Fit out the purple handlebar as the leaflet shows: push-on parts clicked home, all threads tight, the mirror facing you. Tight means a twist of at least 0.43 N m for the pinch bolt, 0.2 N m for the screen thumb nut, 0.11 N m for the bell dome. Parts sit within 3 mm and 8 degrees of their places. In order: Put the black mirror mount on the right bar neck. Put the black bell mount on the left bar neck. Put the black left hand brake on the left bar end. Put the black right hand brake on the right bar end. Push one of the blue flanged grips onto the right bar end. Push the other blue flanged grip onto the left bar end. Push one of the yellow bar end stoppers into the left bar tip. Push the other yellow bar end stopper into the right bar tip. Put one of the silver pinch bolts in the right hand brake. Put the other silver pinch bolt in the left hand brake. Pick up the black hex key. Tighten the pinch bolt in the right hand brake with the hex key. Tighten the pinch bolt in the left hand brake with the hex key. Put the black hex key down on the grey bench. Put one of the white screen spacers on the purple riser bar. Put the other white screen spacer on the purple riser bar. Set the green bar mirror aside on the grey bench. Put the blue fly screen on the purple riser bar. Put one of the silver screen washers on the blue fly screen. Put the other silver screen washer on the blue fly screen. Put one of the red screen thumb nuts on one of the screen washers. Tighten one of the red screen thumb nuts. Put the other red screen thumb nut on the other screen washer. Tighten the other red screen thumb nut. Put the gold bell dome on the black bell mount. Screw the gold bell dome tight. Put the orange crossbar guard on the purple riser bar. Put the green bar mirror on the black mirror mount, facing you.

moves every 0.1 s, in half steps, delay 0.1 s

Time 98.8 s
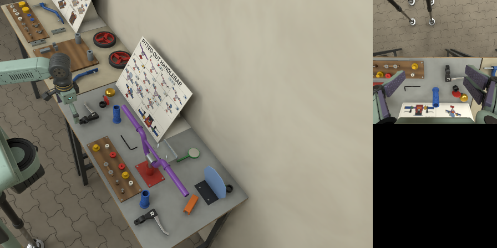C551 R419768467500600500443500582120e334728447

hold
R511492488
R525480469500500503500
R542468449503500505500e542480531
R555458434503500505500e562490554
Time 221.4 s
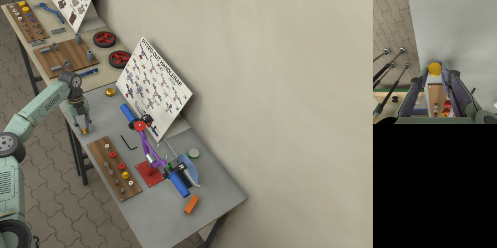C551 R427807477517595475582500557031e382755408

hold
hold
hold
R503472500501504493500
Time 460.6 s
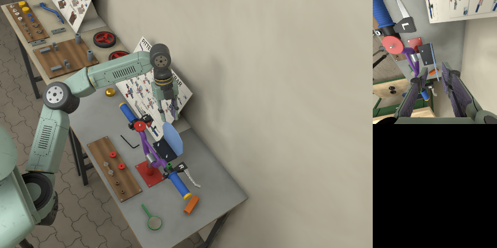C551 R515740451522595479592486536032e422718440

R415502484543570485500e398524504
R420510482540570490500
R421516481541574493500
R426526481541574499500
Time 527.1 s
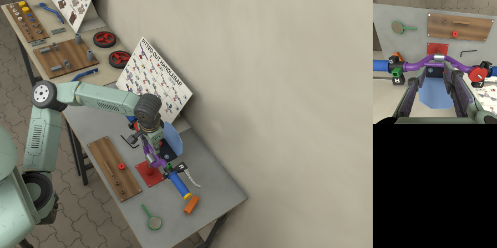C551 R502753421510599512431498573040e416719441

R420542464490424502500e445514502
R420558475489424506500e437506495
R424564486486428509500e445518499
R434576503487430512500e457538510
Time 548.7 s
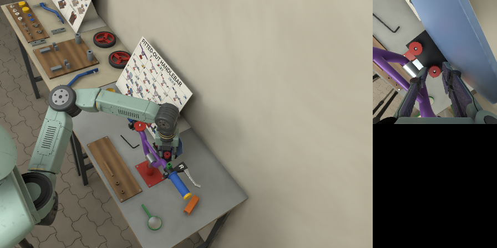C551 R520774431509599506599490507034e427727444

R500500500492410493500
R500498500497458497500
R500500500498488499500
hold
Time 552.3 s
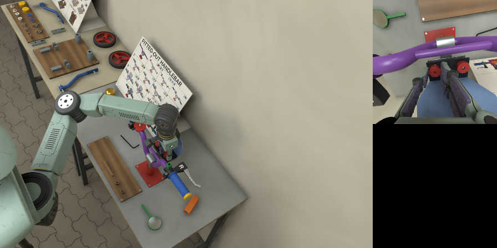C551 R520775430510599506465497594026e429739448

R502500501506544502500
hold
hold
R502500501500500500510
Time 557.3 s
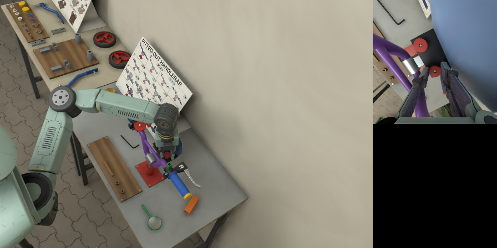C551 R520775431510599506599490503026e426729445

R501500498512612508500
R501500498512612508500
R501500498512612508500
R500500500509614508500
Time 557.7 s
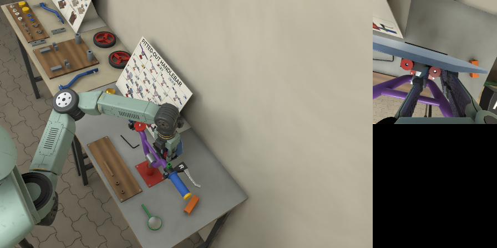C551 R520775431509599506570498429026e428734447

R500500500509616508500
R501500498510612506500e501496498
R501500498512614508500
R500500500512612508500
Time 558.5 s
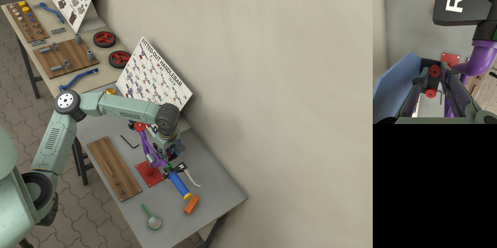C551 R520775431509599506422511438026e429736447

R500500500512612508500e500498500
R500500500510612506500e494488498
R500500500510612506500
R500500500512612508500
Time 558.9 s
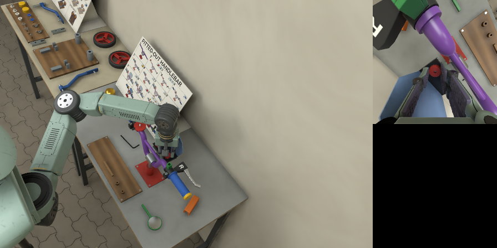C551 R520775430510599507402508516026e429736447

R500500500512614508500e500500500
R500500500511612509500e497488497
R500500500512612508500
R500500500512614508500
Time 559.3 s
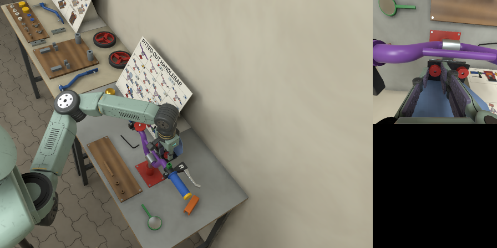C551 R520775430509599506446500584026e429737447

R500502500510604506500
R500502500506564505500
R502500501503524503500
hold
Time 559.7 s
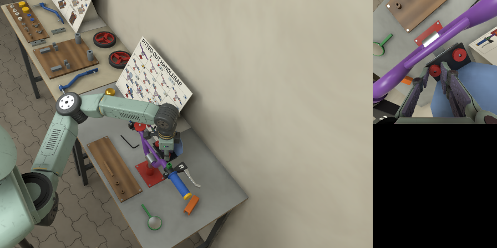C551 R520775430509599506503494600026e430740448

hold
R500500500501500498510
R500500500501500498508
hold
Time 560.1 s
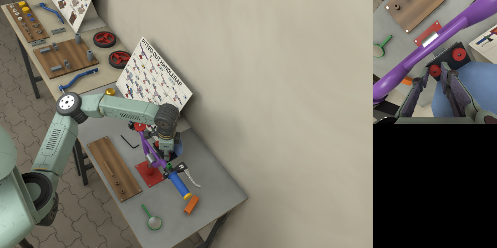C551 R520775430510599507504493600029e430740448

hold
R500500500500492500500
R500500500497454497500
R500500500491412495500
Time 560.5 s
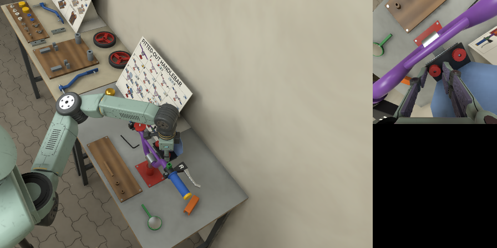C551 R520775431510599507502493600034e430740448

R500500500488392492500
R500500500488386492500
R500500500490386494500
R500500500490386494500
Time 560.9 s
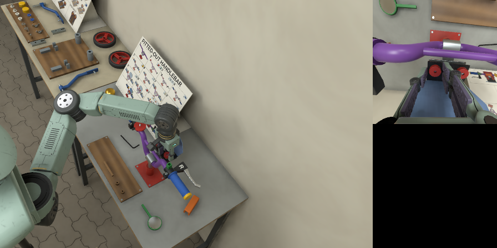C551 R520775430509599507427502569034e429736447

R500500500491388492500
R499500502491390492500
R500498500489390491500
R500500500488386492500
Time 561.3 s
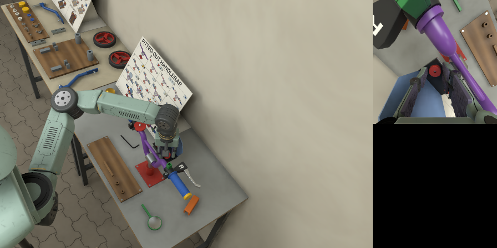C551 R520775431509599507401509494034e428731446

R500500500488386492500e498490496
R500500500488388492500e498498499
R500500500490388494500e498498499
R500500500490388494500e503508503
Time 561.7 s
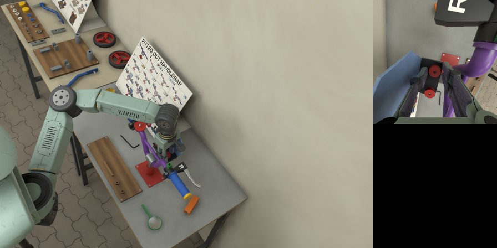C551 R520775431509599506439510422034e427728445

R500500500491386492500
R500500500491386492500e496494499
R500498500490386494500e500506503
R500500500488386492500
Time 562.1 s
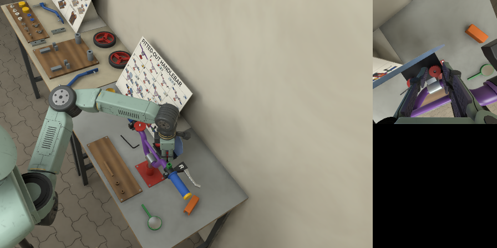C551 R520775431509599507507506400034e427727444

R500502500488388492500e497492497
R500500500491390492500e502504501
R500500500490390494500
R500500500490390494500e502504501
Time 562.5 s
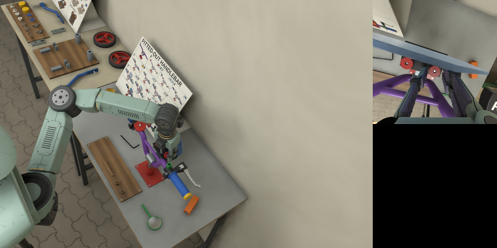C551 R520775430509599506584495446034e427728445

R500498500490386494500e500506503
R500500500489388491500
R500500500489386491500e499504502
R500500500490394494500e503510503
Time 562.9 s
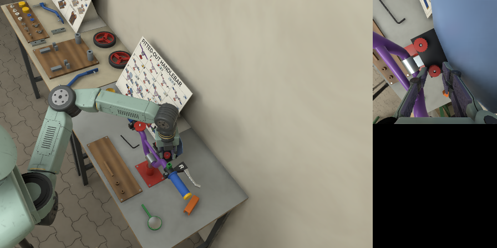C551 R520775431510599507596488526034e426727444

R500502500493432496500
R500500500
R500498500500496500500
hold
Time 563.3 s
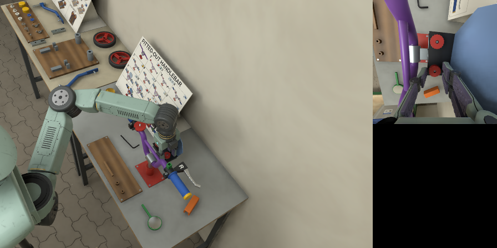C551 R520775430510599506577488562034e426728445

R500500500500500500466
hold
R500500500
hold
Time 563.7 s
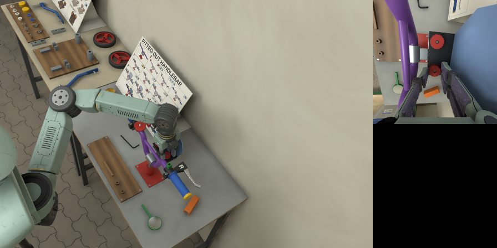C551 R520775430510599506577488562026e426728445

hold
hold
R502500501500508500500
R502500501505546504500
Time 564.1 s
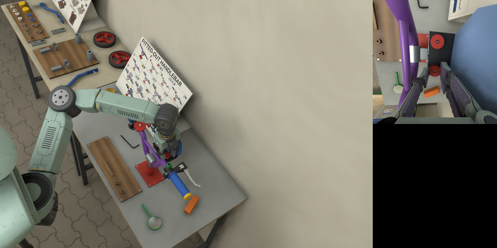C551 R520775430510599506578488562025e426728445

R502500501509588505500
R502500501510608506500
R502500501510614506500
R502500501512616508500e511530509
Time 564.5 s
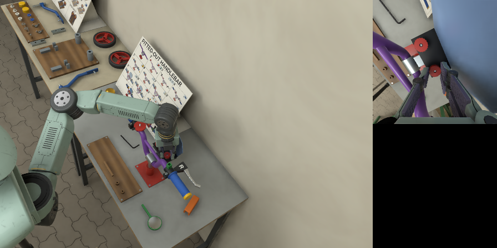C551 R520775430510599506599490504025e427731446

R502500501512612508500
R502500501512616508500
R503500500510614506500
R501502498512612508500e500492497
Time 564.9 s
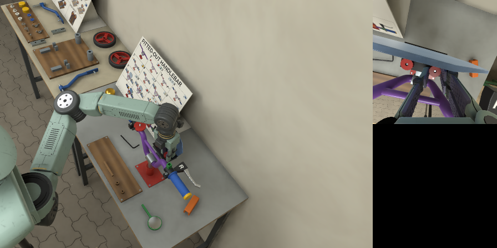C551 R520775431510599506570497428025e429737447

R501502498512612508500
R500500500512616508500
R501500498512612508500e503498500
R501500498512614508500e498484496
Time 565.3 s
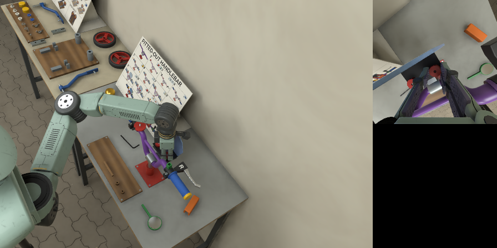C551 R520775431509599505494506400025e429738448

R501500498513612506500
R501500498513612506500
R501500498513612506500e500500500
R501500498512614505500e497488497
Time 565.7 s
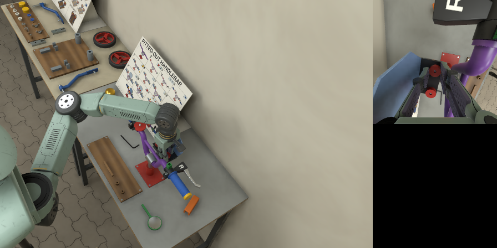C551 R520775431508599506423510437025e430738447

R500500500510614506500
R500500500512612508500
R500500500512612508500e500500500
R500500500512614508500e494488498
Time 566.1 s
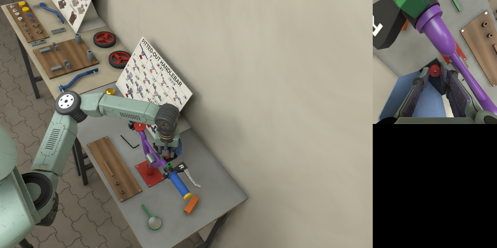C551 R520775431509599507402508516025e430738447

R500500500510614506500
R500500500510616506500
R502500501512614508500
R500500500512616508500e498494499
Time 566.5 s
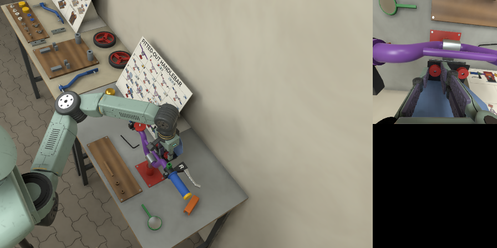C551 R520775430509599507444500583026e429738448

R500500500510610506500e494486498
R500500500506568505500
R502500501503528503500
hold
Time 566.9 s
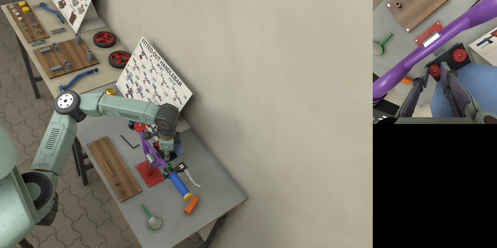C551 R520775430509599507502493600025e429737447

hold
R500500500501502498510
R500500500500500500509
R500500500500500500500
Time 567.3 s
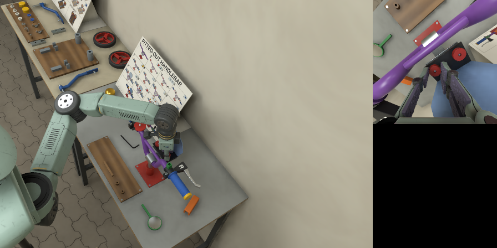C551 R520775431510599507503493600029e429738448

hold
R500498500
R498484499
R497470497
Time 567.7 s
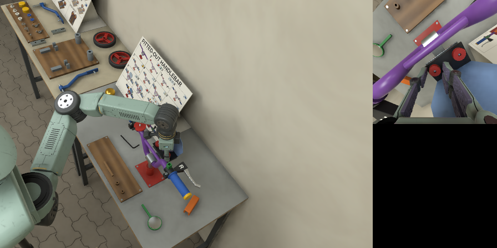C551 R520774431510599507503493600034e429737448

R497474497
hold
hold
hold
R485478514498478499532
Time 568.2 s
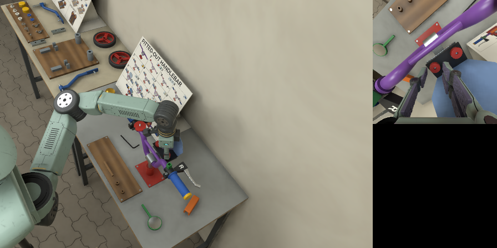C551 R519770430510599507503493600034e429735447

R471454527498454496500
R460434537500434494500
R458428538498422493500
R456426541497416492500
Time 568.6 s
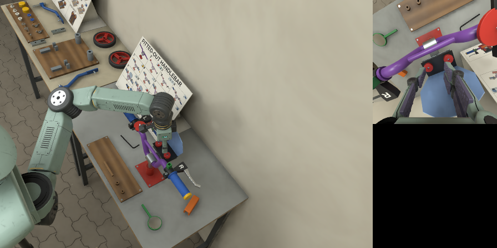C551 R514762435510599509475494597045e424730446

R456428541495414490500
R455434543496410489500
R456440544496410489500
R455450548495412488500e457458473
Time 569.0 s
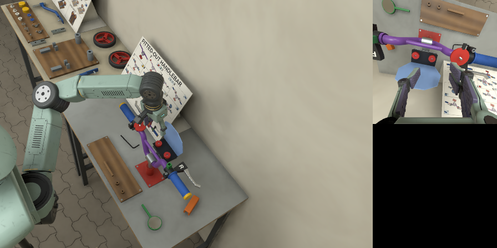C551 R505747444511599513421501562066e415720442

R452460551495410488500
R450472554495408488500e462490488
R451480558495408485500e469510502
R451492561495408485500e471526512
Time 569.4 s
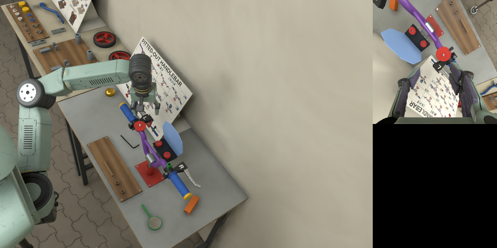C551 R495738454510598516401510500066e406714437

R453500560495410485500e469518505
R454510558493410483500e467514501
R454516558493408483500e466514499
R457522558492408482500e472522505
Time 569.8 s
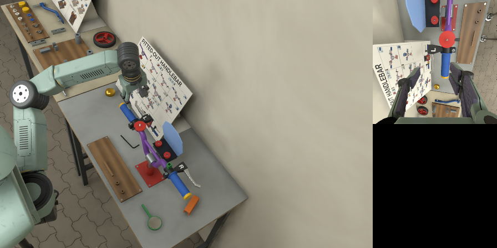C551 R485737467511598518425520437066e399718438

R458526556492408482500e473520503
R461530556490408484500
R461530556490408484500
R464532553492410482500
